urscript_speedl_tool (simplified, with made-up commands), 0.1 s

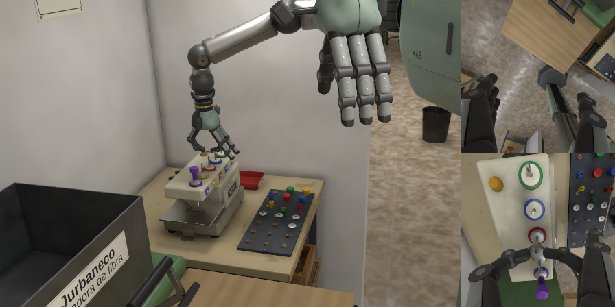R -110 569 1431, 0 100 1, 94 0 -34, 18, tips 0 -21 129, 23 88 141, 0 15 130, -23 88 141. L 139 179 624, 0 100 0, -16 0 99, 126, tips 0 76 145, 23 -74 147, 0 -74 147, -23 -74 147. Base. Camera 803, -3 37 93, 100 7 0

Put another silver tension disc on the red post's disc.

right: speedl(in_tool([0.001, 0.002, 0.032, 0.00, 0.00, 0.00]), a=5)
right: rq_move(249)
right: set_thumb([0.000, 0.000, 0.000])
right: set_index([0.000, 0.000, 0.000])
right: set_middle([0.000, 0.000, 0.000])
right: set_ring([0.000, 0.000, 0.000])
left: speedl(in_tool([0.000, 0.000, 0.000, 0.00, 0.00, 0.00]), a=5)
left: rq_move(0)
left: set_thumb([0.000, 0.000, 0.000])
left: set_index([0.000, 0.000, 0.000])
left: set_middle([0.000, 0.000, 0.000])
left: set_ring([0.000, 0.000, 0.000])
set_base([0.000, 0.000, 0.00])
